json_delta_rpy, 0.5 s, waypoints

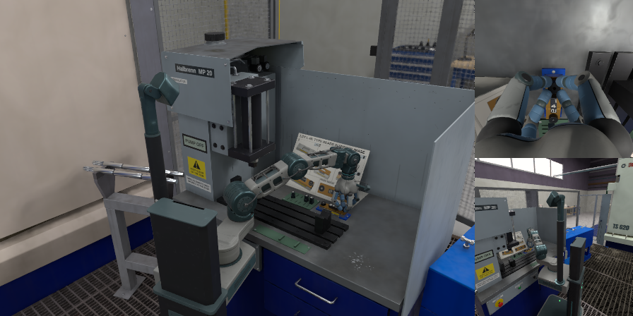R 633 -344 45, -1 1 -100, -54 84 1, 19, tips 0 -18 157, 19 0 157, 0 20 157, -19 0 157. Base. Camera -967 -645 1034, 80 43 -42, 46 -89 -4

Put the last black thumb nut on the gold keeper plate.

{"arm": {"position": {"x": 0.1, "y": -0.3, "z": -8.2}, "grip": 0.03, "thumb": {"thumb_x": 0.0, "thumb_y": 11.9, "thumb_z": -6.0}, "index": {"index_x": -22.0, "index_y": 2.0, "index_z": -12.0}, "middle": {"middle_x": 0.0, "middle_y": -22.8, "middle_z": -12.9}, "ring": {"ring_x": 22.0, "ring_y": 2.0, "ring_z": -12.0}}}
